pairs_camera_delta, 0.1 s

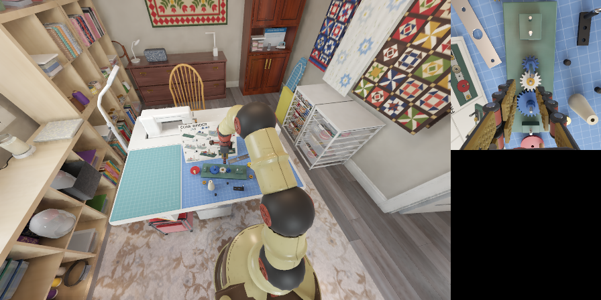R -4 64 1030, 0 63 77, -3 77 -63, 30. Camera 988, 0 -64 -77

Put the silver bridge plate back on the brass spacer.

position x=+34 y=-40 z=-5 rotation rx=-0.6 ry=-3.0 rz=-3.8
